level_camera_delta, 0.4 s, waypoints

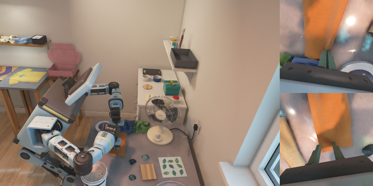R -125 1106 1002, 1 100 4, 100 -1 -7, 38. L -110 1114 1196, 10 99 -8, -99 11 11, 3. Base. Camera 1129, 3 52 86, 100 -6 0

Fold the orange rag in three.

R502509500499500501500 L500501500500500500502 B500500500
